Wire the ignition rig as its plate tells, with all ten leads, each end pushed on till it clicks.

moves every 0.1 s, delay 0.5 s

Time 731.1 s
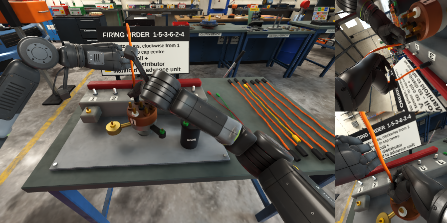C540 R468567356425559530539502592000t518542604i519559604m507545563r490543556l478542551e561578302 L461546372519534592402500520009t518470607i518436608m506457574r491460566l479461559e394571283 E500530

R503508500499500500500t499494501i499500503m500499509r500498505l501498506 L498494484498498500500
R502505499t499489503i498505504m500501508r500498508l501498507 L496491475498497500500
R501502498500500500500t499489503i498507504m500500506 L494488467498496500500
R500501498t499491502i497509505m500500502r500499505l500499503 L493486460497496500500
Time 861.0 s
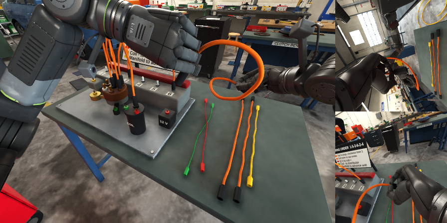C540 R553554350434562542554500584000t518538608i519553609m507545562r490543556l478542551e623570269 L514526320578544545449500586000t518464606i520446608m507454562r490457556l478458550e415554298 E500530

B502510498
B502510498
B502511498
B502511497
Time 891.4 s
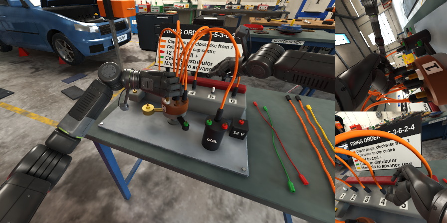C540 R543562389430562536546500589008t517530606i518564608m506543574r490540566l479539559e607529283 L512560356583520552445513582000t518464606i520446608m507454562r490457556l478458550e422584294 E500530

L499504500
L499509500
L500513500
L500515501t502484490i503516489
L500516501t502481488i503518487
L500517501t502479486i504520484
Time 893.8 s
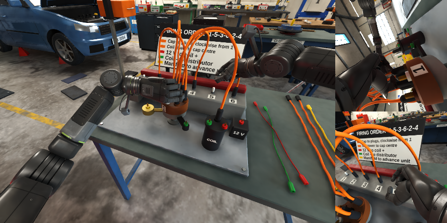C539 R546562374436574522531498595008t517531606i518563608m506544574r490540566l479539560e616526273 L511564356583519553445513582011t518471607i517435608m506457574r490459563l478461559e421587293 E500530

R505499466499490489500 L483472458493497517500e473464496
R506500467499490489500 L489482450487496522500e477461496
R505499467499490489500 L493489445482494525500e483458497
R505499467499489490500 L495494442479493526500e490457499
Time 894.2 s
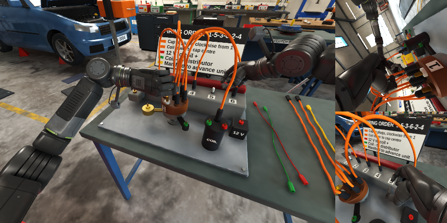C540 R549563360446583511518499598008t517531606i518563608m506544574r490540566l479539560e621526267 L503552350582521554444506583008t518470607i518436608m506457574r490459565l479461559e412578292 E500530

R505499467499490490500 L495496441477492526500e497457500
R504499471500491491500 L496496445478493524500e503461501
R503498475500492492500 L497496452481494521500
R502500482499494494500 L497497464485496515500
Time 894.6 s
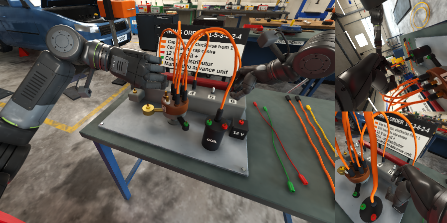C539 R552563347458591503504498600008t517531606i518563608m506544574r490540566l479539560e625527261 L497543333570548554439500579008t518470607i518436608m506457574r490460566l479461559e402562291 E500530

R500499490 L498498477491497509500
R499499496500499499500 L498499489495498505500
L499499495
L499499498
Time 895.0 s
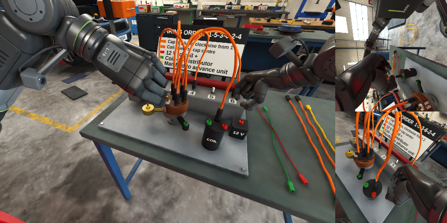C539 R555563334471596498490499599008t517531606i518563608m506544574r490540566l479539560e628528255 L494543310542582540431500572008t518470607i518436608m506457574r490460566l479461559e402547292 E500530

hold
hold
B500498501
B499493502
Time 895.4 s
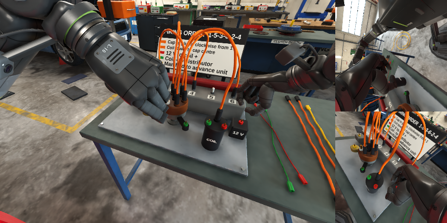C539 R555564331475597497486500599008t517531606i518563608m506544574r490540566l479539560e629528254 L493543301529591531428500569008t518470607i518436608m506457574r490460566l479461559e404543292 E500530

B498484504
B497475506
R504499498500500500500 B497467509
R504500499 B496459511
B495452512
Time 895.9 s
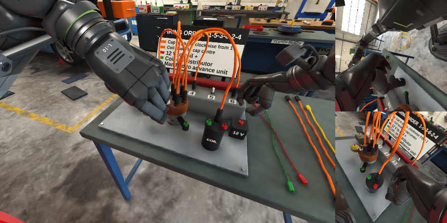C539 R555564331475597497486500599008t517531606i518563608m506544574r490540566l479539560e630528254 L493543301529591530428500569008t518470607i518436608m506457574r490460566l479461559e405543292 E500530

B494447514
B494443515
B494438516
B493433517
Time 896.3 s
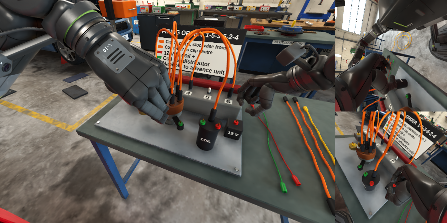C539 R556563331475597496486500599008t517531606i518563608m506544574r490540566l479539560e631528254 L493543301529591531428500569008t518470607i518436608m506457574r490460566l479461559e407543291 E500530

B493432518
B493431518
B493431518
B493433518
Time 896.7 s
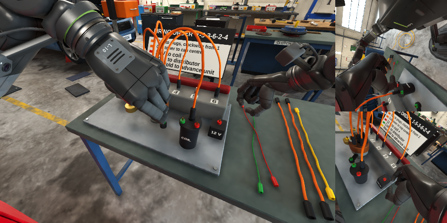C539 R556564331475597496486500599008t517531606i518563608m506544574r490540566l479539560e632528255 L493543301529591531428500569008t518470607i518436608m506457574r490460566l479461559e407543291 E500530

B494434518
B494438516
B494441515
B495448514
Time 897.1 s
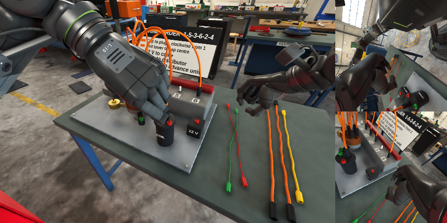C539 R555564331475597496486500599008t517531606i518563608m506544574r490540566l479539560e631528255 L493543301529591531428500569008t518470607i518436608m506457574r490460566l479461559e407543291 E500530

B495454512
B496461510
B496468509
B498476507
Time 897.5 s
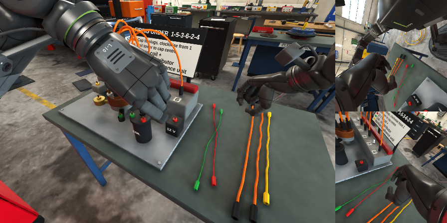C539 R555564331475597496486500599008t517531606i518563608m506544574r490540566l479539560e631528255 L493543301529591530428500569008t518470607i518436608m506457574r490460566l479461559e406543291 E500530

B498485504
hold
hold
hold
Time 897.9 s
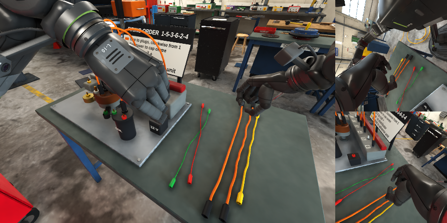C539 R555564331475597496486500599008t517531606i518563608m506544574r490540566l479539560e629528255 L493543301529591531428500569008t518470607i518436608m506457574r490460566l479461559e404543291 E500530

hold
hold
hold
hold
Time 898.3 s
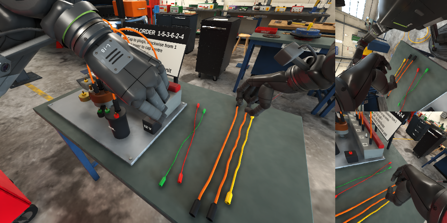C539 R555564331475597496486500599008t517531606i518563608m506544574r490540566l479539560e627528255 L493543301529591531428500569008t518470607i518436608m506457574r490460566l479461559e402543292 E500530

hold
hold
R502501504501498497500 L503504498498499502500
R506504511502494494500 L508509498495499504500
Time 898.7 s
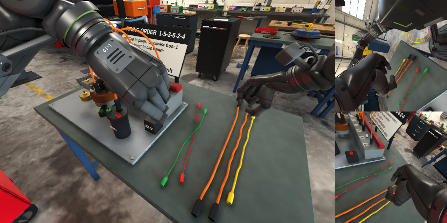C539 R555564331475597496486500599008t517531606i518563608m506544574r490540566l479539560e629528254 L493543301529591530428500569008t518470607i518436608m506457574r490460566l479461559e404543292 E500530

R512509523504489490500 L517519497491498508500
R517512533506485485500 L524528496488496511500
R521516540507482481500 L530535495485495514500
R523518544509479479500e487499523 L533539495482495515500
